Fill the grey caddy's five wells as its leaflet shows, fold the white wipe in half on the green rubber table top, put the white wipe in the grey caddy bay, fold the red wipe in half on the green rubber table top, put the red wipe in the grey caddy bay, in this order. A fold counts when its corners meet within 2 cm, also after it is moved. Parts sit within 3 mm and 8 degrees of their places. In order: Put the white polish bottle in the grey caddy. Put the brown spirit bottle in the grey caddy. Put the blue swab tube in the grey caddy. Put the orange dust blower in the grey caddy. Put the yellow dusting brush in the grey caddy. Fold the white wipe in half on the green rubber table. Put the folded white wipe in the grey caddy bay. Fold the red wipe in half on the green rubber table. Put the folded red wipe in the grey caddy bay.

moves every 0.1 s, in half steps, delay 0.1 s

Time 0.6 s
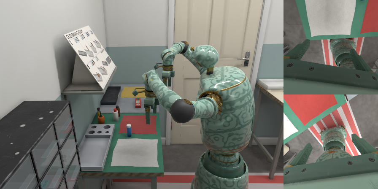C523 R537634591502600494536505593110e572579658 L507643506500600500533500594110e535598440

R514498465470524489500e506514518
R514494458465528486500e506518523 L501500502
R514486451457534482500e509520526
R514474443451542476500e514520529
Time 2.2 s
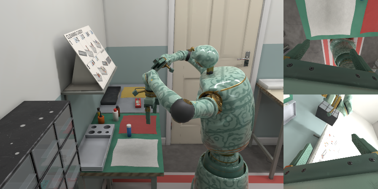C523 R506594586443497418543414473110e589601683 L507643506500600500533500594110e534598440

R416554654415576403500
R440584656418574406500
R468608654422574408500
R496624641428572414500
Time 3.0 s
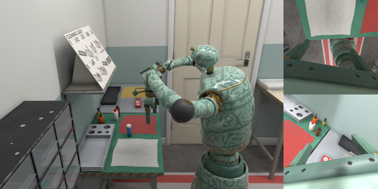C523 R500638642415551488460453579110e607613690 L507643506500600500533500594110e534598440

R584604558462554441500e528516505
R586588544467548445500e528512505
R583574534475542452500e525512504
R576558524481536460500e518510502
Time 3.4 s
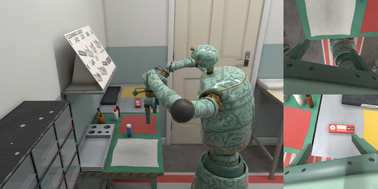C523 R517657653439579498481488597110e613617691 L507643506500600500533500594110e534598440

R566544516485528466500e516508501
R553532511490522473500
R539522506493516480500
R525512504496510488500
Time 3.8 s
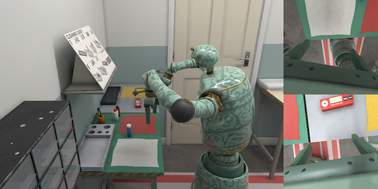C523 R528665655455589499496499600110e616618692 L507643506500600500533500594110e534598440

R511504502498504494500
hold
R500500500
hold
hold
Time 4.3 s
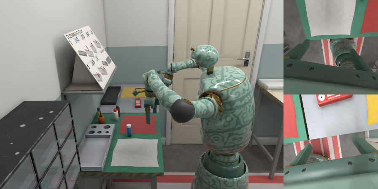C523 R529666656458591499498500600110e616618692 L507643506500600499533500594110e534598440

L500500500500504500500
L498506504498514501500
L495514514496530501500
L494524522494548502500
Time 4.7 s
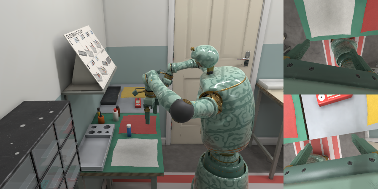C523 R529666656458591499498500600110e616618692 L507644507500600498543502590110e533598442

L492536530494564502500
L494544539494578499500e454522536
L495550548496590498500
L500556554498594497500
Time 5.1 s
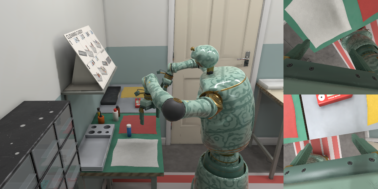C523 R529666656458591499498500600110e616618692 L505653515498600494584505555110e524601449

Re500502500 L508558559500596497500e453542541
L514554557504592495500e458550538
L515548551506580495500e466552532
L514540544508566497500
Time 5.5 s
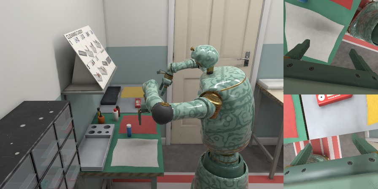C523 R529666656458591499498500600110e616618692 L507665527499600497600501492110e515611457

L515530534508548497500
L511516522505530496500
L505506506502512499500
L501500502
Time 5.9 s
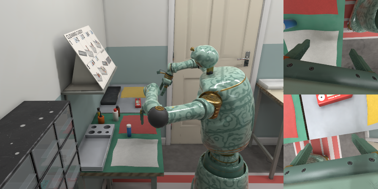C523 R529666656458591499498500600110e616618692 L509669532500600500595500467110e512615460

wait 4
L502498499
hold
L502498499
hold
hold
B501501501
B503505506
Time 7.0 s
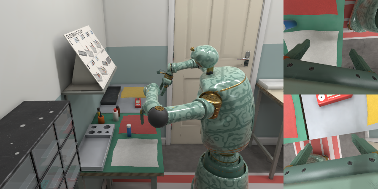C523 R529666656458591499498500600110e616618692 L509669532500600500595500468110e512615460

B507510513
B511516520
B515521525
B518525530
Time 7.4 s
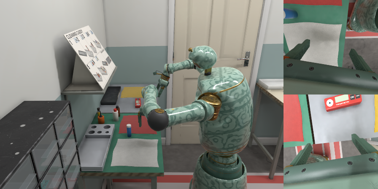C523 R517666646458591497493500600110e602618686 L504669521500600500596500473110e511615449

B520528534
B521530537
B522531538
B521531538
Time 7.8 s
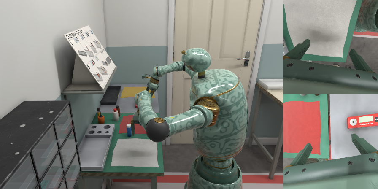C523 R495666624458591493482500598110e576618674 L495669499500600500599500483110e510615428

B520530536
B519527534
B517523529
B514519523
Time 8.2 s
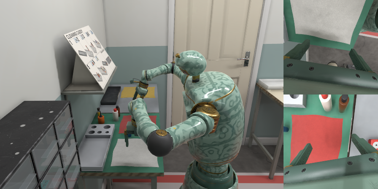C523 R477666602459591489472500596110e552618659 L489669477500600500600500493110e511615408

B510514517
B505508510
hold
hold
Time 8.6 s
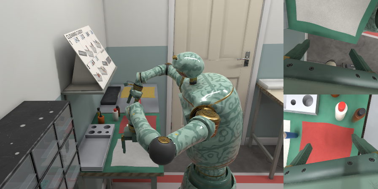C523 R471666594460591487469500595110e544618654 L488669469500600500600500497110e512615402

hold
hold
hold
hold
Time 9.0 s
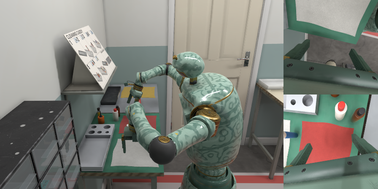C523 R471666594460591487469500595110e545618654 L488669470500600500600500496110e512615402

R496502501500508500460
R489506498500516500500
R483510497500526500500
R479510498501534502500
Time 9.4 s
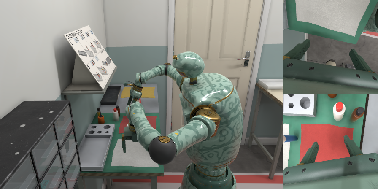C523 R469667594459591491480500598070e541618653 L488669470500600500600500496110e512615402

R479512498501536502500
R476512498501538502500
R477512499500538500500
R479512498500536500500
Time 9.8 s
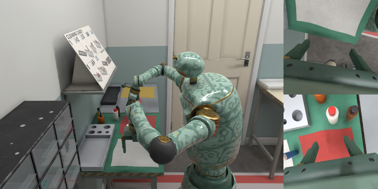C523 R464670594458591503507500600070e533617649 L488669470500600500600500496110e512615402

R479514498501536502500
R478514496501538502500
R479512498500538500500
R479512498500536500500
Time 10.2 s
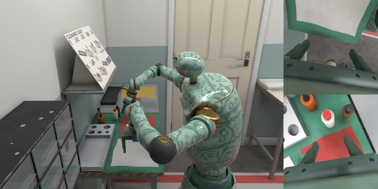C523 R459673593460591514534500594070e525616644 L488669470500600500600500496110e512615402

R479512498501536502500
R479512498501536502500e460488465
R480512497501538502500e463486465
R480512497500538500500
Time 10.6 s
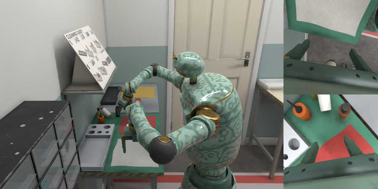C523 R455676592465591525558500581070e516614637 L488669470500600500600500496110e512615402

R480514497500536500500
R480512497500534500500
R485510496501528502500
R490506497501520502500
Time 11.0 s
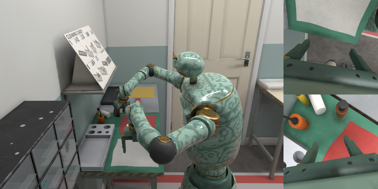C523 R451679592473591532576500565070e510613630 L488669470500600500600500496110e512615402

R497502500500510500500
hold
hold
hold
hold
